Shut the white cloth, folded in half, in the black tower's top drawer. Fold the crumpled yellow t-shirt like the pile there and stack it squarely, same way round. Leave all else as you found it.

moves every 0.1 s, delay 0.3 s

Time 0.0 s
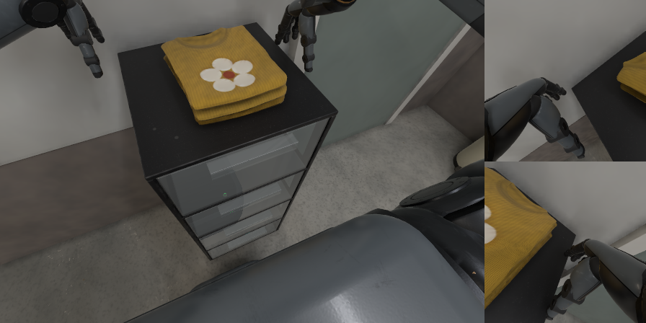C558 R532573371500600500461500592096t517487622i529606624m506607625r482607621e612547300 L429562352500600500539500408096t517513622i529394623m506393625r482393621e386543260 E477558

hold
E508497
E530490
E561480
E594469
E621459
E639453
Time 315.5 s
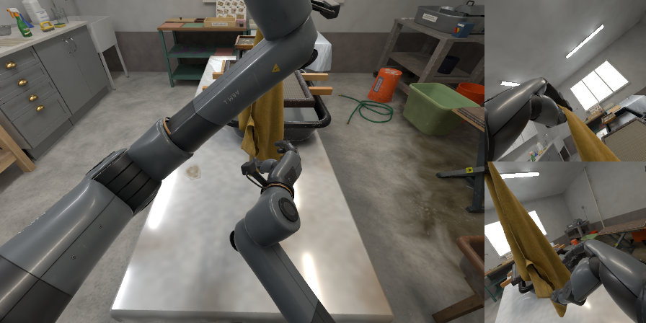C542 R517591358462539584585479548057t517510624i527583625m506583625r484583621e558626246 L514511394497553585502585447000t516454623i524444626m506455624r487453621e454566311 E500542

R493505508t501515498i499492499m500495499e508497515
R492505509499500501500t500503500i500497500m500498500e511495518
R492506510t500498500i500501500m500499500e512494520
R493506511i500504500e512494520
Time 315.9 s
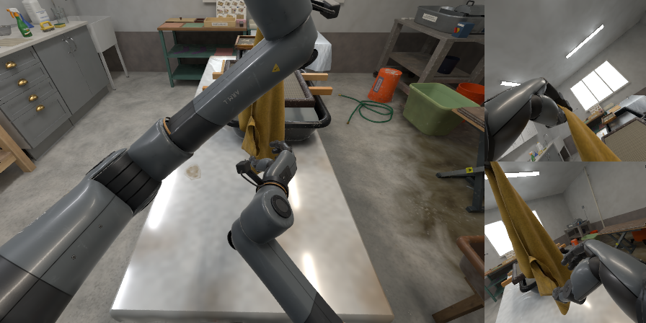C542 R514593361462539584585479548045t517517624i526578625m506579625r485579621e561625251 L514511394497553585502585447000t516454623i524444626m506455624r487453621e454565310 E500542

R493506511e512493520
R494505511m500501500e510492519
R495505512e504494514
R495505512
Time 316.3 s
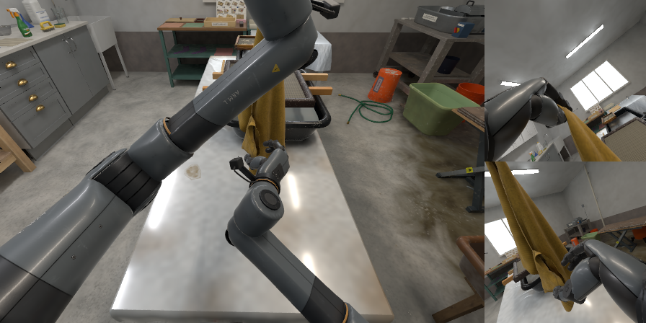C542 R511596366462540584585480548046t517516624i526578625m506578625r485579621e566623260 L514511394497553585502585447000t516454623i524444626m506455624r487453621e454566310 E500542

R495505510
R496504509
R497503507e502497508
R498502505e505496509
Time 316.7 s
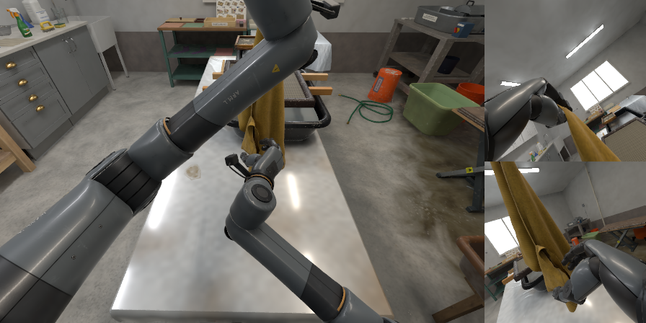C542 R508598371462540584585480548047t517515624i526578624m506579625r485579621e566621265 L514512394497553585502585447000t516454623i524444626m506455624r487453621e454566310 E500542

R499501503
hold
hold
hold
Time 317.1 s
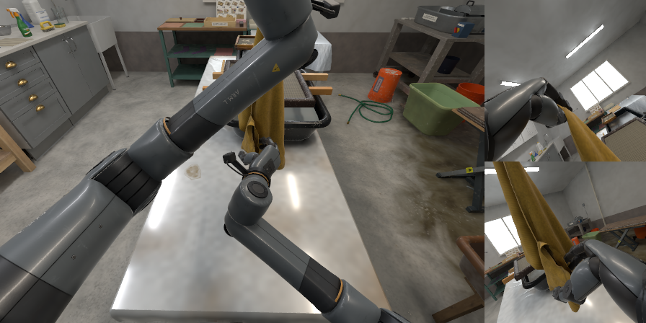C542 R507599373462540584585480548047t517515624i526578624m506579625r485579621e566619267 L514511394497553585502585447000t516454623i524444626m506455624r487453621e454565310 E500542

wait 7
Rt500505500i500496500m500495500r500495500
hold
Rt500505500i500496500m500495500r500495500
Rt500504500i500496500m500495500r500495500
Rt500504500i500496500m500495500r500495500
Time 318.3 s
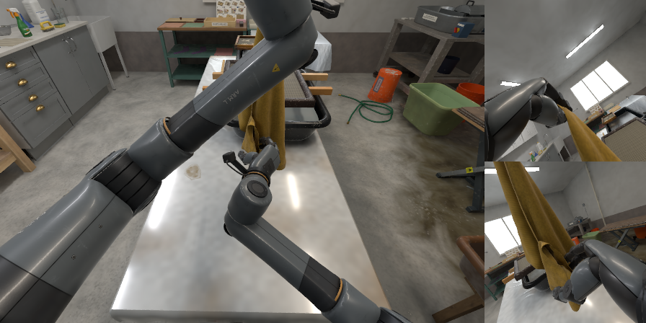C542 R507599374462540583585480548043t517517624i526577624m506576625r485576621e566619268 L514511394497553585502585447000t516454623i524444626m506455624r487453621e454565310 E500542

Rt500504500i500496500m500495500r500495500
Rt500504500i500496500m500495500r500495500
Rt500504500i500496500m500495500r500494500
Rt500505500i500496500m500495500r500495500
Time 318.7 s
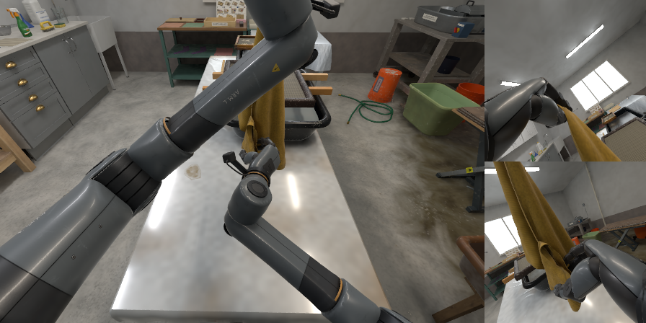C542 R507599374462540583585480548032t517522624i526572624m506570625r485570621e566619268 L514511394497553585502585447000t516454623i524444626m506455624r487453621e454565310 E500542

Rt500505500i500496500m500495500r500494500
Rt500505500i500496500m500495500r500494500
Rt499505500i500496500m500495500r501494500
Rt499505500i500496500m500495500r501494500
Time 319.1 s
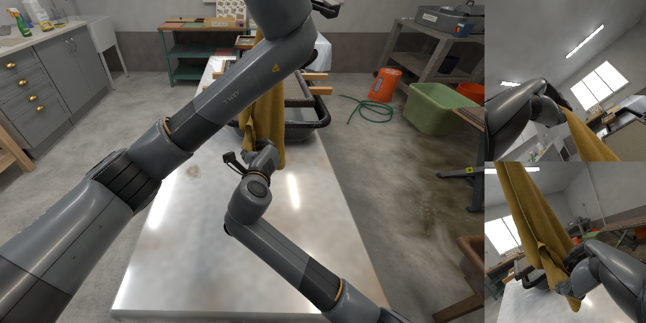C542 R507599374462540583585480548022t517527624i525567624m506564625r486564621e566619268 L514511394497553585502585447000t516454623i524444626m506455624r487453621e454565310 E500542

Rt500505500i500496500m500495500r501494500
Rt500505500i500496500m500494500r501494500
Rt500505500i500496500m500494500r501494500
Rt500505500i500495500m500494500r501494499
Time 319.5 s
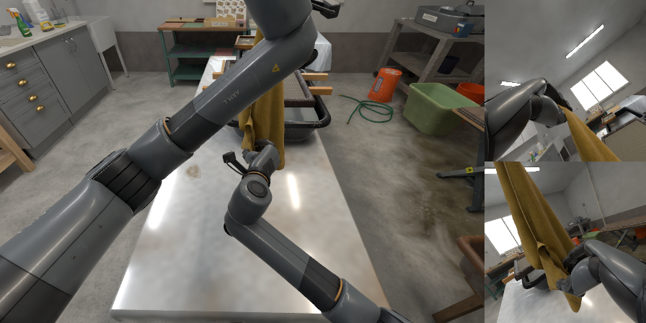C542 R507599374462540583585480548011t517533624i525562624m506558625r487557621e566619268 L514511394497553585502585447000t516454623i524444626m506455624r487453621e454565310 E500542

Rt500506500i500495500m500494500
Rt500506500i500495500
Rt500507499i500495500m500496499
Ri499494500m500496498
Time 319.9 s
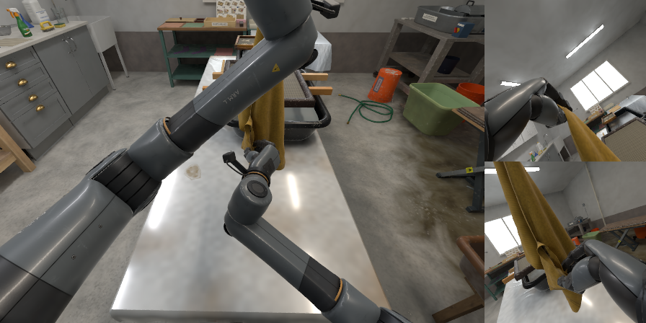C542 R507599374462540583585480548000t517538624i524557625m506552625r487549621e566619268 L514511394497553585502585447000t516454623i524444626m506455624r487453621e454565310 E500542

Rt500504499i499493499
Rt501509497m500495497
Rt503525490i499487494m500490495
Rt505538482i498480490m500487493
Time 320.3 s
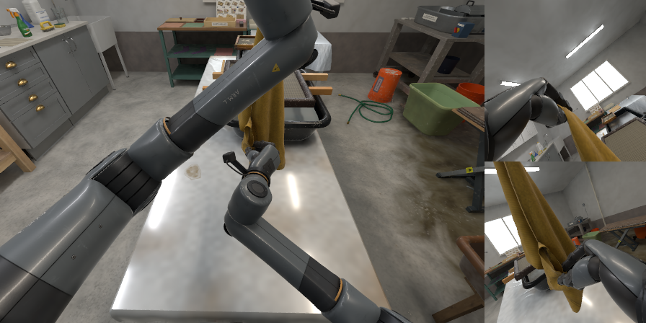C542 R507599374462540583585480548000t517539625i524554626m506551626r487548621e566619268 L514511394497553585502585447000t516454623i524444626m506455624r487453621e454565310 E500542

Rt506543477i498477488m500485492
hold
hold
hold
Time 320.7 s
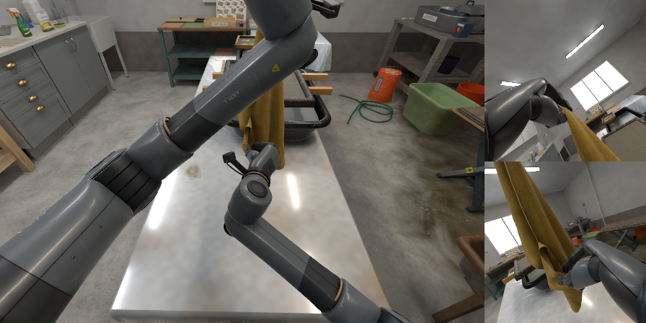C542 R507599374462540583585480548000t517540625i524553625m506551626r487548621e566619268 L514511394497553585502585447000t516454623i524444626m506455624r487453621e454565310 E500542

hold
hold
hold
hold
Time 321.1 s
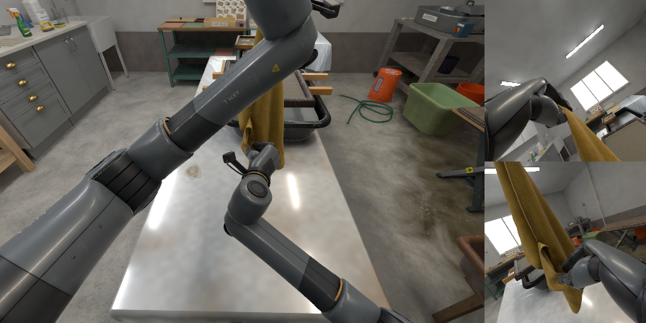C542 R507599374462540583585480548000t516541624i524553625m506551626r487548621e566619268 L514511394497553585502585447000t516454623i524444626m506455624r487453621e454565310 E500542

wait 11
R502498502500499498500 L494500500
R503495504500498497500 L488501501499500500500
R504493505499497495500 L481502502
R504492507499497493500 L476502502498501500500
R505490509499496492500 L471504502497501500500
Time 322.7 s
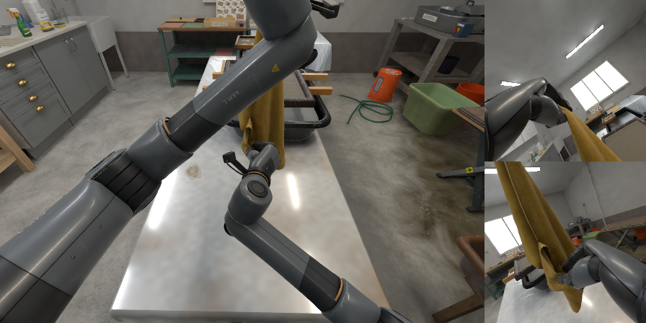C542 R508598374462541583585479549000t516541624i524553625m506551626r487548621e567619268 L512512394497553585501585447000t516454623i524444626m506455624r487453621e453566310 E500542

R505488510499495492500 L468504503497500500500
R504488510499495492500 L467506504497500500500
R504488510499495491500 L468506504497501500500
R503488510499495491500 L468507504497501500500e478506496
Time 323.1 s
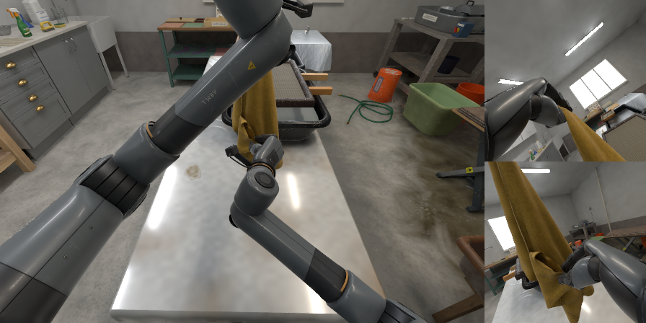C542 R510595378462546580579471554000t516541624i524553625m506551626r487548621e570617272 L501513395498556583501583444000t516454623i524444626m506455624r487453621e446570310 E500542

R502488510499496491500 L469507504497500500500
R502488511498496491500 L469508504497500500500
R502488511499495491500 L469509505497501500500
R502488511499495491500e509488514 L470510505497501500500
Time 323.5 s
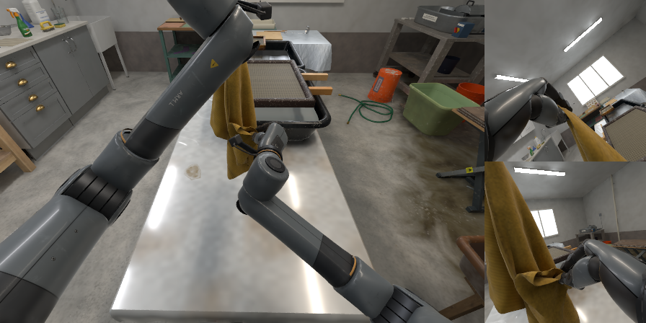C542 R511590382463552577570462560000t516541624i524553625m506551626r487548621e573613277 L487517397499560580500580440000t516454623i524444626m506455624r487453621e437574308 E500542

R501488511499495491500e508487515 L470510505497500500500
R500487511499495491500e505487514 L471510505497500500500
R500487510499495491500e504486513 L471510505497500500500
R500487510498495491500 L471511505497501500500
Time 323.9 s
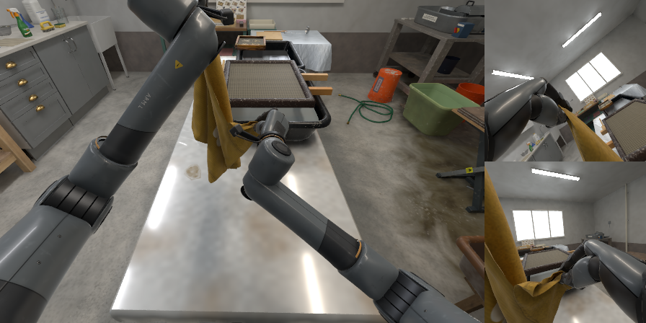C542 R512586386465558574561455565000t516541624i524553625m506551626r487548621e575609282 L475520398500563578500578437000t516454623i524444626m506455624r487453621e431576306 E500542

R500487511498496491500 L472511505497501500500
R499487511499496492500 L473512506497500500500
R499487511499495492500 L474512506497500500500
R499488511499495492500 L473512506496500500500
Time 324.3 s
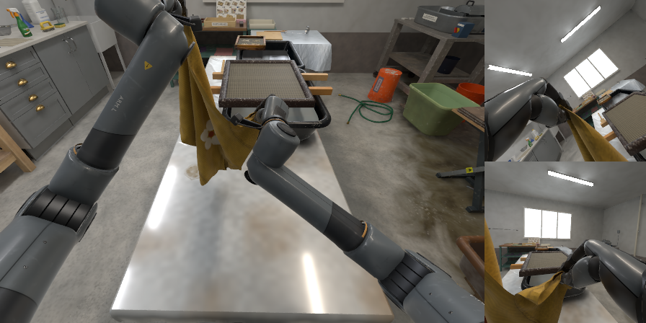C542 R512580392469565569548448571000t516541624i524553625m506551626r487548621e578601289 L461526401501567575499575433000t516454623i524444626m506455624r487453621e423580302 E500542

R498487511499496492500 L473512506497501500500
R496487511499496492500 L474514506497501500500
R495487511499496492500 L474516506497500500500
R494487511499496492500 L475517507497500500500
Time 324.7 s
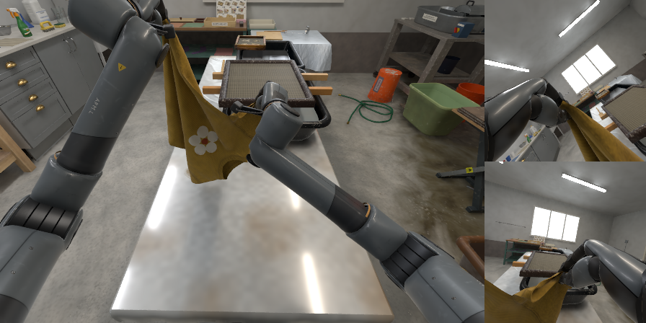C542 R512575397472570566536444574000t516541624i524553625m506551626r487548621e578595294 L449531403501570571499571430000t516454623i524444626m506455624r487453621e418581299 E500542

R493487512499496492500 L475517507497501500500
R492487512499495492500 L476518507497501500500
R491486511499495492500 L476519507497501500500
R491486511499496493500 L476521508497500500500
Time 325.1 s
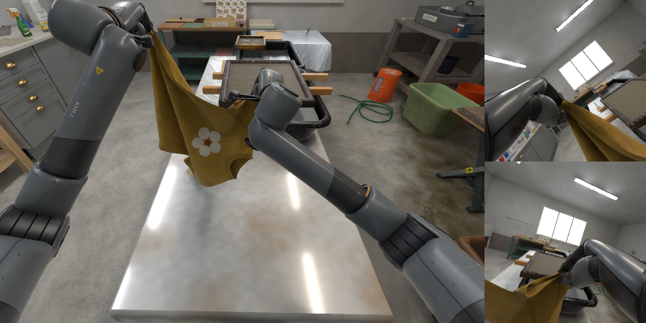C542 R510570402478574563525441577000t516541624i524553625m506551626r487548621e576588300 L438538406502573568498568427000t516454623i524444626m506455624r487453621e413583296 E500542

R489487512499496493500e492479512 L477521508497500500500
R488487512499496492500 L477522508497501501500
R489486512499496492500 L477523508497501500500
R488487511499495492500 L478523508497500500500
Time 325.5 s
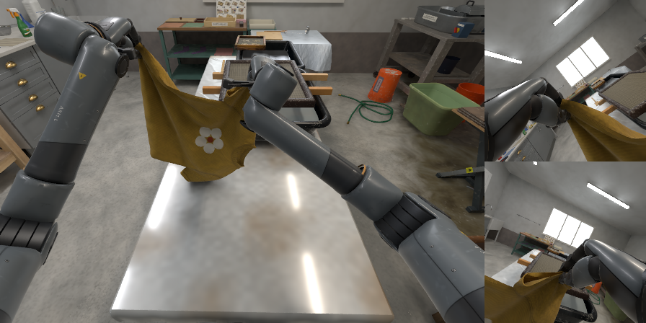C542 R506564407482578561512441579000t516541624i524553625m506551626r487548621e573580305 L428547410502576564497564424000t516454623i524444626m506455624r487453621e410584293 E500542

R488486511499495492500 L479523508497500500500
R488487511500496493500 L481521508497501500500
R489489509500497495500 L484519507497501500500
R491492507499498496500 L488515505
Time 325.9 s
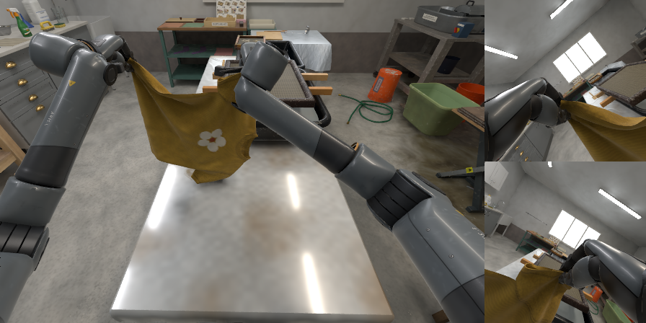C542 R501559413488580558499441581000t516541624i524553625m506551626r487548621e568571309 L418558413503579561496561421000t516454623i524444626m506455624r487453621e408584291 E500542

R494493505500498497500 L492510504499500500500
R497496502500499498500 L496505502
L499501500
hold
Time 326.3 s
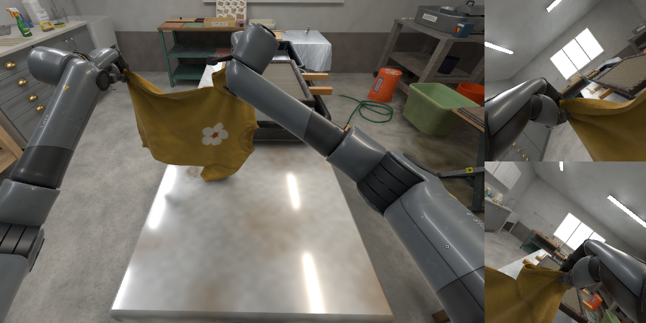C542 R497555417493582557491443581000t516541624i524553625m506551626r487548621e563565311 L412565416504581558496558419000t516454623i524444626m506455624r487453621e407584291 E500542

hold
hold
hold
hold
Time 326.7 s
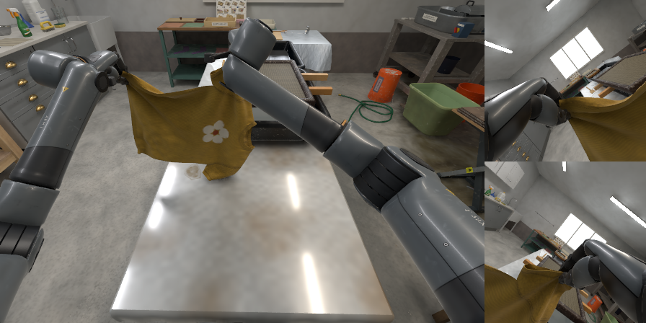C542 R496554417493582557490443581000t516541624i524553625m506551626r487548621e562564311 L411566416504582558496558419000t516454623i524444626m506455624r487453621e407584291 E500542

hold
hold
hold
hold
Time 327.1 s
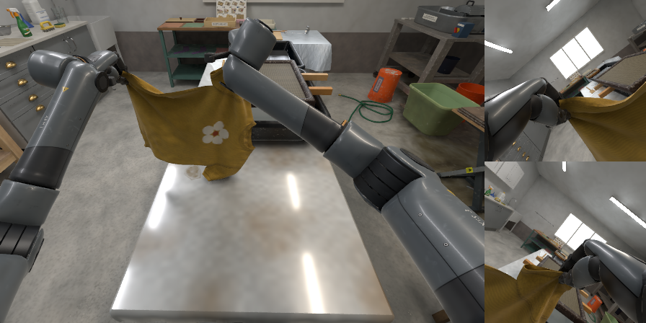C542 R496554417493582557490443581000t516541624i524553625m506551626r487548621e562564311 L411566416503582558496558418000t516454623i524444626m506455624r487453621e407584291 E500542

hold
hold
hold
hold
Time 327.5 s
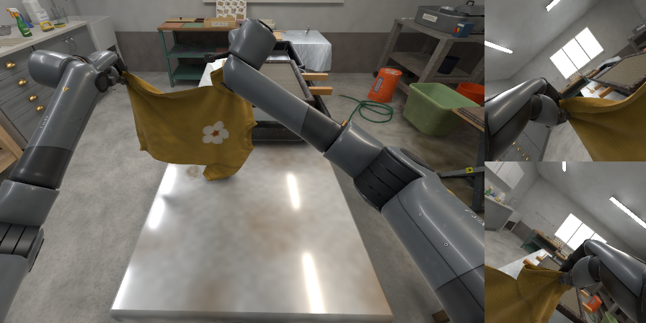C542 R496554417493582557490443581000t516541624i524553625m506551626r487548621e562564311 L411566416503582558496558418000t516454623i524444626m506455624r487453621e407584291 E500542

hold
hold
hold
hold
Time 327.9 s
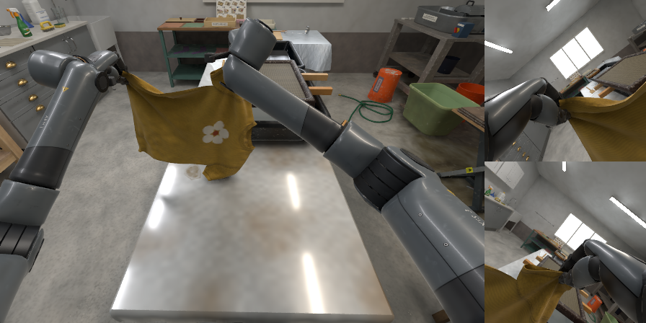C542 R496554417493582557490443581000t516541624i524553625m506551626r487548621e562564311 L411566416503582558496558419000t516454623i524444626m506455624r487453621e407584291 E500542

hold
hold
hold
hold
